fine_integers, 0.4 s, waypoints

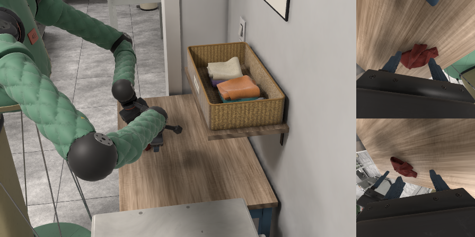R 551 -117 910, -1 57 -82, 0 -82 -57, 71. L 511 15 892, 32 14 -94, -85 -41 -34, 71. Base. Camera 495 -1550 1871, 9 85 -52, 99 -12 -3
55150,-11701,90977,-25294,-84,79,7065,51118,1470,89233,-23994,15155,-2852,7141,0,0,0

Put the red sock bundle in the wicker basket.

55197,-11681,90992,-25299,-83,82,7065,51787,2589,89643,-26572,12215,-2147,7641,0,-2,1
